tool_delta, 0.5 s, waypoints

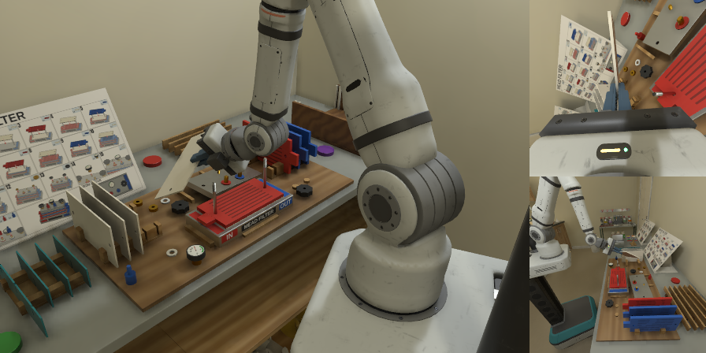R -146 500 928, -69 53 49, 64 76 8, 3. Base. Camera 703, 1 50 86, 100 -1 0

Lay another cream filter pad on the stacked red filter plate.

R536578453542523545498 B500500500
